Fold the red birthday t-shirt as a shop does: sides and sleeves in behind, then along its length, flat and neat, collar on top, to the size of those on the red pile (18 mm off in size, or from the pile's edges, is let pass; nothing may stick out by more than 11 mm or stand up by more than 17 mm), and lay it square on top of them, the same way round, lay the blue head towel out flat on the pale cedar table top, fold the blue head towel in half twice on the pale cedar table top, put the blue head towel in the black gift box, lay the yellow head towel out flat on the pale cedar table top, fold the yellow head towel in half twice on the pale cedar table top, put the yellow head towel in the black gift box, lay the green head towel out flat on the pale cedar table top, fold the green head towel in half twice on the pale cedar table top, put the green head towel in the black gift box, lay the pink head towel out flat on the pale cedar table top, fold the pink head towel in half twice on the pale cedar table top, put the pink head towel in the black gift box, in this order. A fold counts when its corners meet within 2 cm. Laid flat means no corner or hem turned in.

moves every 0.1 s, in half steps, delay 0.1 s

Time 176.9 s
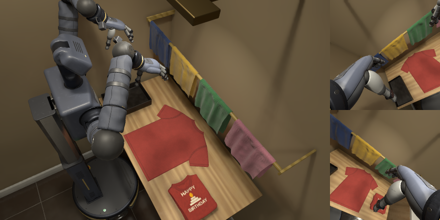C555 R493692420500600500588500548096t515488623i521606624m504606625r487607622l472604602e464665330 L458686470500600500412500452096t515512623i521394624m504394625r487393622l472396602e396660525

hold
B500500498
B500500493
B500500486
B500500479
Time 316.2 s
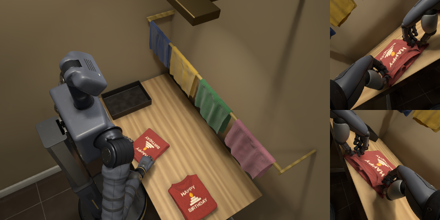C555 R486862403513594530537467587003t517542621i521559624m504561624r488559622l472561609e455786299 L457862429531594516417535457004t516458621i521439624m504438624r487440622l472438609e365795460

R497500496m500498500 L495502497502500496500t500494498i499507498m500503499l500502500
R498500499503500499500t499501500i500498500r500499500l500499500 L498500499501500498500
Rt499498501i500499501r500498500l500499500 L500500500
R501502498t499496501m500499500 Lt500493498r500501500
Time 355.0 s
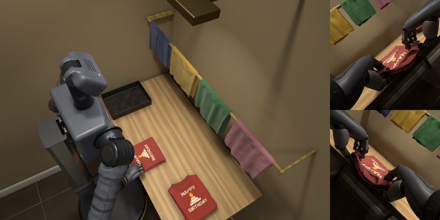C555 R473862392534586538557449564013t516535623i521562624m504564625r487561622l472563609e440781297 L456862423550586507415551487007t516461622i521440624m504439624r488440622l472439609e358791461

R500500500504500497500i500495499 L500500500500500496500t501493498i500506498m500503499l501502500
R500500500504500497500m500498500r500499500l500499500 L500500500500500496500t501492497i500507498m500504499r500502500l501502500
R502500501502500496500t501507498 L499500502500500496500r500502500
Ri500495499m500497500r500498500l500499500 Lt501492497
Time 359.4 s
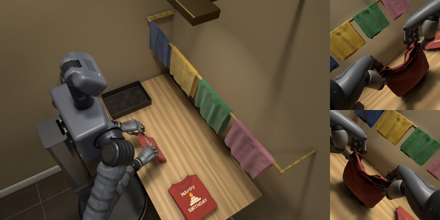C555 R496823404537583541556445562005t516539623i521559625m504559625r487554622l473555609e439778295 L479824435555583508418556488004t516461622i521442625m504442625r488447622l473445609e362792468

R527464513 L529464514
R529464514 L527464513499500497500
R529466514 L529464514
R529466514503500499500 L529466514
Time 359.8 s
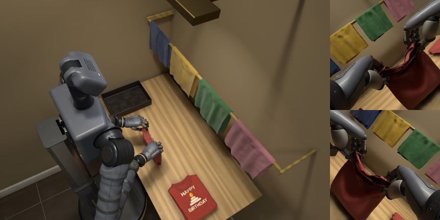C555 R502817406537583542555444562005t516539623i521559625m504559625r487554622l473555609e449780293 L485817437556583508418556488004t516460622i521442625m504442625r488447622l473445609e367794470

R529464514e542510504 L529466514501500498500
R529464514e544510505 L529464514
R527468513 L529466514
R525474512501500498500 L525472512
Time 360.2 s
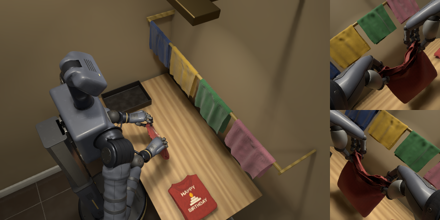C555 R508809409538582543555443561005t516539623i521559625m504559625r487554622l473555609e461783295 L492809441556582508419557488004t516460622i521442625m504442625r488447622l473445609e375796474

R520478509 L520478509501500498500
R515484505 L515484507
R507490503 L507490503
R504494502
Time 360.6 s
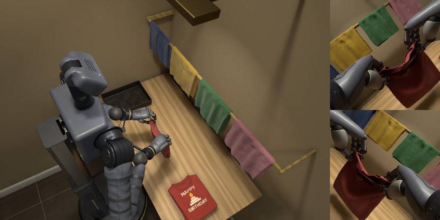C555 R512805411538582543555443561005t516539623i521559625m504559625r487554622l473555609e466784295 L495805442557582509419558489004t516460622i521442625m504442625r488447622l473445609e379797475

hold
hold
hold
hold
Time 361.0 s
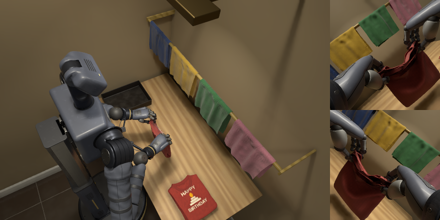C555 R512805411538582543555443561005t516539623i521559625m504559625r487554622l473555609e467784296 L495805442557582509419558489004t516460622i521442625m504442625r488447622l473445609e379797475

hold
hold
hold
hold
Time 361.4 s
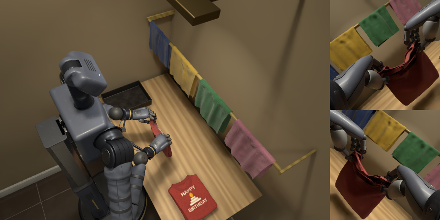C555 R512805411538582543555443561005t516539623i521559625m504559625r487554622l473555609e467784296 L495805442557582509419558489004t516460622i521442625m504442625r488447622l473445609e379797475

hold
hold
hold
hold
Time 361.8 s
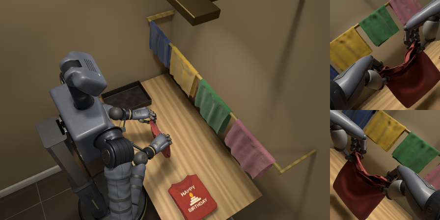C555 R512805411538582543555443561005t516539623i521559625m504559625r487554622l473555609e467784296 L495805442557582509419558489004t516460622i521442625m504442625r488447622l473445609e379797475

B500500498
B500500492
B500500481
B500500469
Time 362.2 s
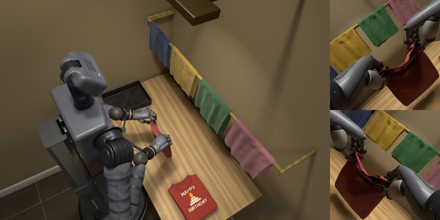C555 R512805410539582542555443560005t516539623i521559625m504559625r487554622l473555609e466784295 L496805441557582508419558490004t516460622i521442625m503442625r488447622l473445609e380797476

R499500497 B500500458
L501500498 B500500449
L501500498500502500500 B500500441
B500500434
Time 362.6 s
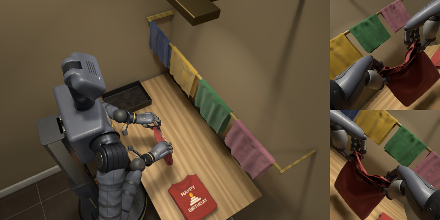C555 R514805395545582536564443551005t516539623i521559625m504559625r487554622l473555609e450784288 L503805428558582499418558503003t516460622i521442625m503442625r488447622l473445609e395797481

R501500498 B500500428
B500500423
B500500420
B500500420
